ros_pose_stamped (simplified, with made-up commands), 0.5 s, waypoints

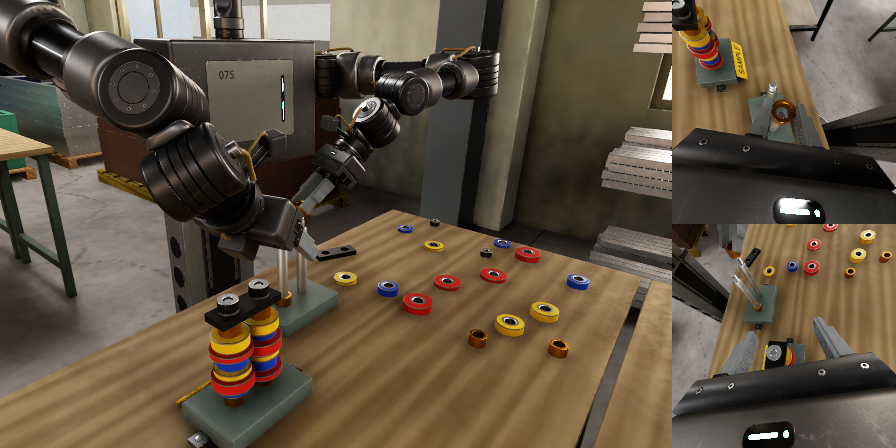R 549 -241 258, -31 68 -67, 91 41 0, 78. L 362 -51 225, -19 -72 -67, -97 26 0, 30. Base. Camera 1010 -574 518, -67 64 -37, 68 73 2
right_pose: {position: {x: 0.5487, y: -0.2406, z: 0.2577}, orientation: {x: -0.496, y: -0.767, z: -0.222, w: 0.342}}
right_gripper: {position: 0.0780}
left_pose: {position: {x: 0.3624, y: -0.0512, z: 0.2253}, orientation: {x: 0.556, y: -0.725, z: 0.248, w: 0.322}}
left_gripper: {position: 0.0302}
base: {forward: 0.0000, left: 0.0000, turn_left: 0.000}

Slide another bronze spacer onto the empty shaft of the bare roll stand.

right_pose: {position: {x: 0.5488, y: -0.2402, z: 0.2576}, orientation: {x: -0.496, y: -0.767, z: -0.222, w: 0.342}}
left_pose: {position: {x: 0.3624, y: -0.0508, z: 0.1119}, orientation: {x: 0.556, y: -0.725, z: 0.248, w: 0.322}}
left_gripper: {position: 0.0000}
